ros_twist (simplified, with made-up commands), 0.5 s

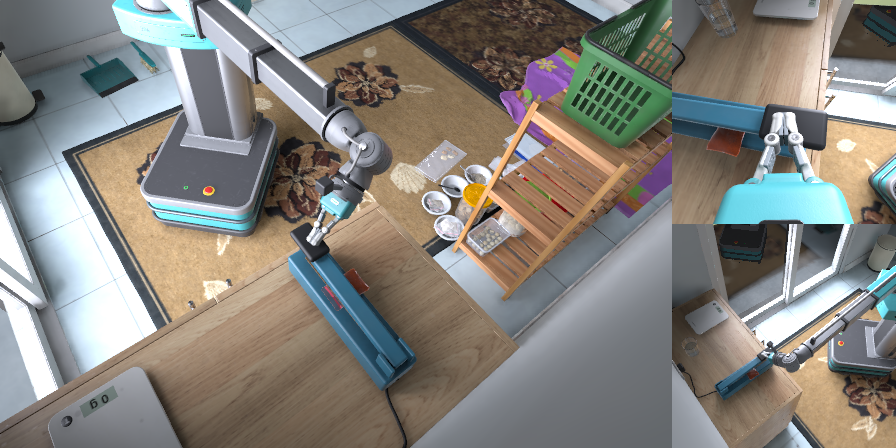R 800 595 140, 70 -43 -57, -53 -85 -1, 0. Camera 1229 663 834, -56 -4 -83, -14 99 5

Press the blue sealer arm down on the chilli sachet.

twist: {linear: {x: 0.000, y: 0.000, z: 0.101}, angular: {x: 0.00, y: 0.01, z: 0.00}}
gripper: {position: 0.000}
